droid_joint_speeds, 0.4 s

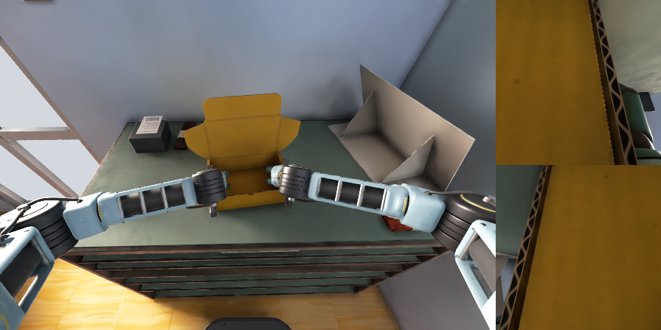R joints 63 38 -87 107 -159 73 167, 561 -112 845, 70 -2 -71, -3 100 -6, 26, tips 19 -22 131, 19 20 131, -19 22 131, -19 -22 131. L joints 57 34 -81 110 -160 88 172, 528 118 845, 64 16 -75, -16 98 7, 27, tips 19 22 131, 19 -22 131, -19 -22 131, -19 22 131. Torso joints 666. Base. Head 0 48. Camera 132 0 1364, 67 0 -74, 0 -100 0

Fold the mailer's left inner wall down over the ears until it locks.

[0.15, 0.19, 0.15, 0.10, 0.54, -0.17, -0.40, 0.40, 0.000, -0.041, 0.000, 0.000, 0.061, -0.005, 0.000, 0.041, 0.000, 0.000, -0.043, 0.000, 0.04, 0.11, 0.13, 0.13, 0.17, -0.04, -0.06, 0.47, 0.000, 0.043, 0.000, 0.000, -0.042, 0.000, 0.000, -0.042, -0.001, 0.000, 0.042, 0.000, 0.000, 0.000, 0.000, 0.000, 0.00, 0.00]
